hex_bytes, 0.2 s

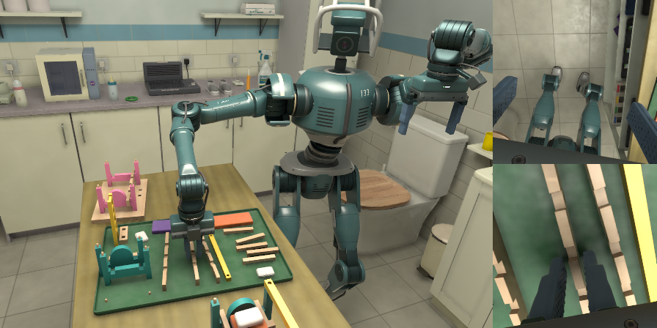R -122 657 747, 0 100 0, 97 0 24, 19. L 438 285 778, 0 100 0, -99 0 -11, 110. Base. Camera 691, 2 45 89, 100 -4 0

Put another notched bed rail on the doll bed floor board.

8027FA877800800800D40800800800800800800000800800800
